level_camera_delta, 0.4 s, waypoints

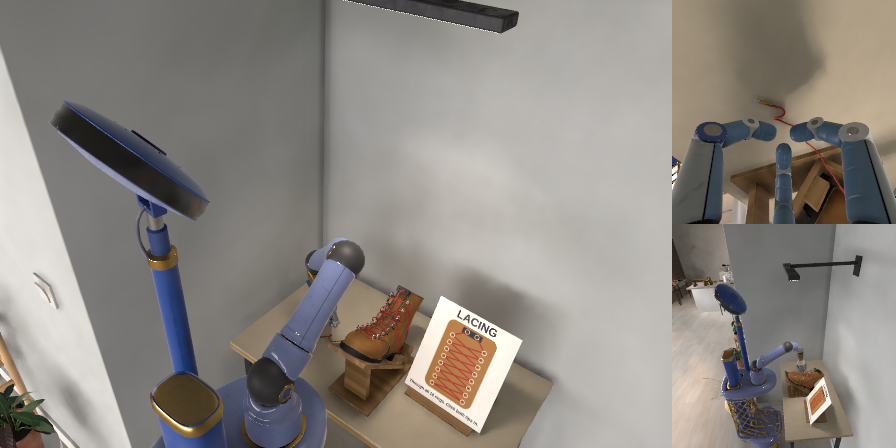R 6 1308 1296, 16 99 -4, 99 -16 5, 17, tips 0 -18 133, 14 8 132, -14 8 132. Base. Camera 2174, 1 57 82, 100 -2 0

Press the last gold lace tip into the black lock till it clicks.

R494516498501495507499t500502500i500500500m501500500 B500500500
